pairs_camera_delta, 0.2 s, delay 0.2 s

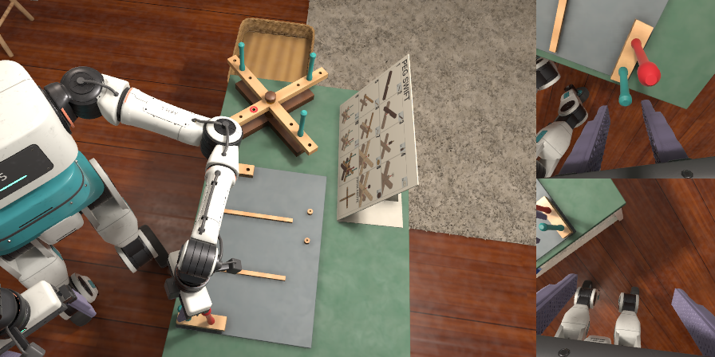R -391 286 795, -2 47 88, -78 55 -31, 128. L -200 288 983, -29 55 78, 40 81 -43, 43. Base. Camera 1172, 2 -47 -88

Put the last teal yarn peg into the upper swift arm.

L: position x=-1 y=+13 z=+22
